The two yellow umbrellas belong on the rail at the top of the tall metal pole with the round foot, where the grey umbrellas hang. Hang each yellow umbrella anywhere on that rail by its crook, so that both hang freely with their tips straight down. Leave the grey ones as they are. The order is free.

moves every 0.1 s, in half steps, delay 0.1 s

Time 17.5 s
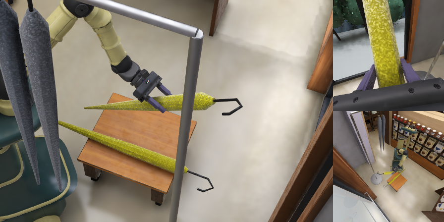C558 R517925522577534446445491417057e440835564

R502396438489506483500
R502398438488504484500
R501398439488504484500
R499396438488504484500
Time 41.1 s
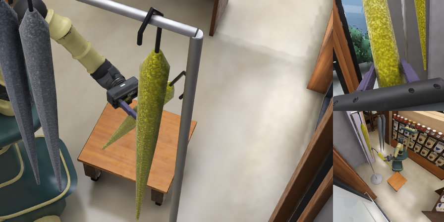C558 R496863476564490424423489437056e410807527

R493388457488502487500
R493388457486502485500
R493388457486504485500
R491388459488504487500
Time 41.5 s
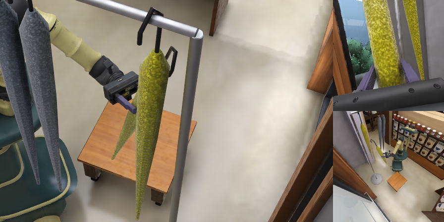C558 R494836465560475424420491440056e399804525

R491388459488504487500
R490390457488504487500
R491390459486502488500
R490390460486502488500
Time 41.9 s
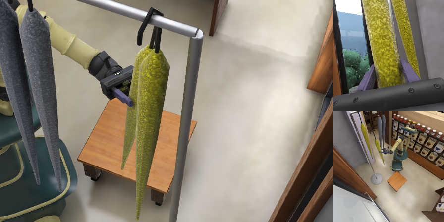C558 R493812456555463425418493443056e393803523

R489390459486504488500
R491390459486504488500
R490396460488502490500
R491420470492502491500
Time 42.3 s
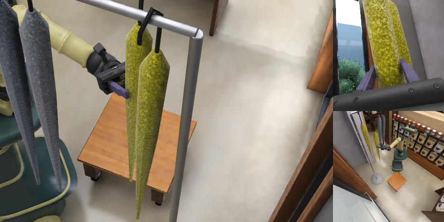C558 R491789447550451428416494446056e392802522

R494446481495502494500
R499474493
R500492497499500499500
hold
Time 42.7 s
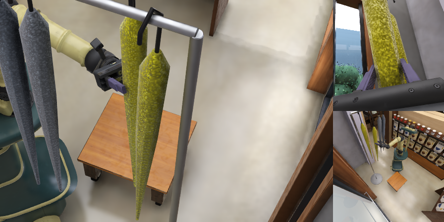C558 R490779443548447430416495447056e393803521

hold
R497480500
R497458500
R494434497
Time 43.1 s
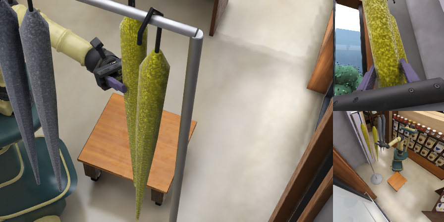C558 R490777443547447430415495447056e393803521

R493422493497498500500
R491414487
R486416483499500499500
R484422471
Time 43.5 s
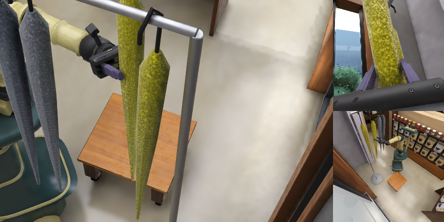C558 R489763441548447430416494446056e392803521

R482432460
R476454445
R475476438
R473496433
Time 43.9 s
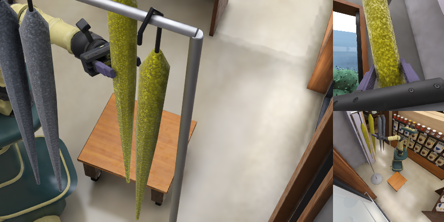C558 R484749431548447430416495446056e396803518

R473514433
R480530450
R490542471
R496548490
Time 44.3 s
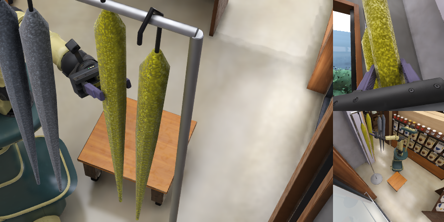C558 R480753419548446430416495446056e398804514

R499550496
R500544497
R501536499
R500530497
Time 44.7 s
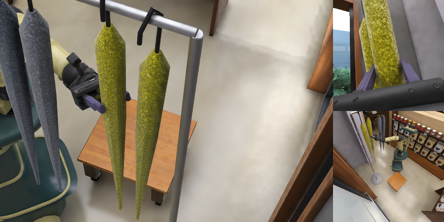C558 R479762418548446430416495446056e396804514

R500524497
R500518497
R501514499
R500506500
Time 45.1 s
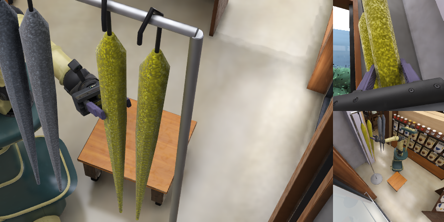C558 R479769418548447430416495446056e396804514

hold
hold
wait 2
R497496500
hold
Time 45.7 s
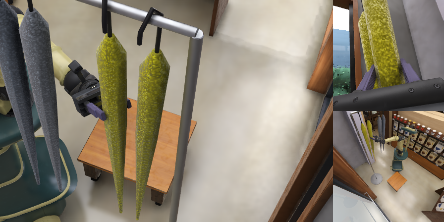C558 R480769418548447430416495446056e396804514

hold
hold
R500500500
R500504500
R500508500
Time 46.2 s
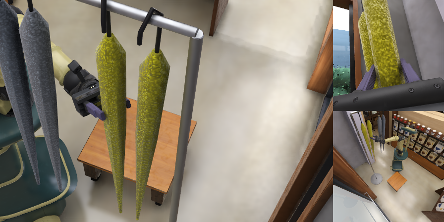C558 R479769418548447430416495446056e396804514

R500510497
R500510497
R500498500
hold
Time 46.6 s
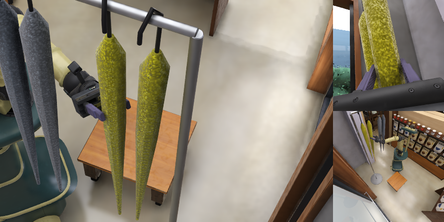C558 R479770418548446431416494446056e396804514

hold
R499498499
hold
hold
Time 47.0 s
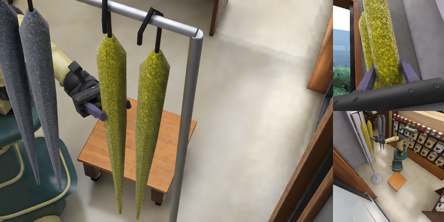C558 R479770418548446430416495446056e396804514

R499500499500500500530
hold
hold
hold
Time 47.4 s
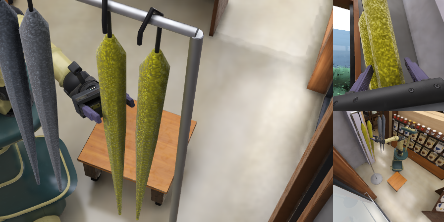C558 R479770418548446431416494446086e396804514

R500502503
R495504510
R489508524
R485514539
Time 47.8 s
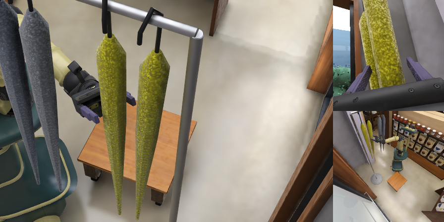C558 R479771419548446431416494446086e395804515

R483522557
R483528576
R490528589
R501526598
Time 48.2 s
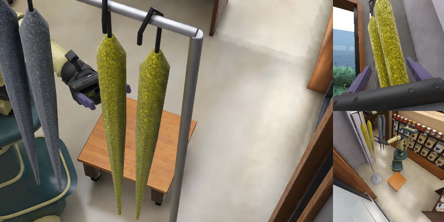C558 R475776433548446431416494446086e386802520

R509526601
R514524602501500499500
R515520604
R516518602
